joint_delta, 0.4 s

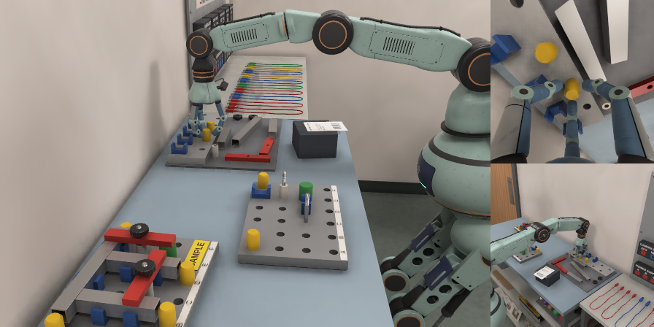R joints 2 65 29 1 78 -123, 687 -22 907, -1 1 -100, -51 86 1, 36, tips 0 -26 146, 22 13 146, -22 13 146. Torso joints 277. Base. Camera 425 1221 1370, 11 -91 -41, -99 -12 0

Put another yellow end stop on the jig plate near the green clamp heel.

R500501502500496500498t500503500i499498500m502499500 B500500500
